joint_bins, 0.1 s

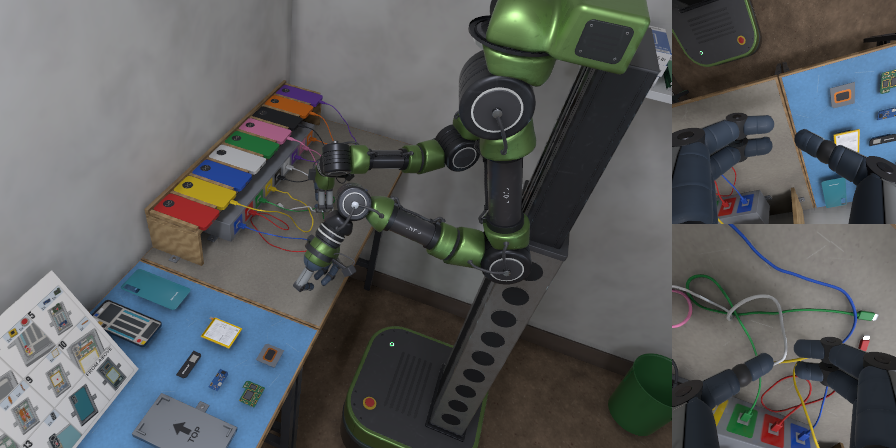R joints -37 4 91 -42 -92 -90, 466 -29 74, 7 1 -100, -58 81 -3, 18, tips 0 -18 130, 12 17 130, -12 17 130. L joints 12 -26 133 -33 -81 -123, 328 332 162, 8 1 -100, 34 94 3, 18, tips 0 18 129, 12 -17 131, -12 -17 131. Torso joints 788. Base. Camera 76 1048 1063, 22 -70 -68, -92 -37 9

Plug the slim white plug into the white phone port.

128 128 128 128 128 128 37 128 128 128 128 128 128 128 128 128 128 128 128 128 128 128 37 128 128 128 128 128 128 128 128 128 128 128 128 128
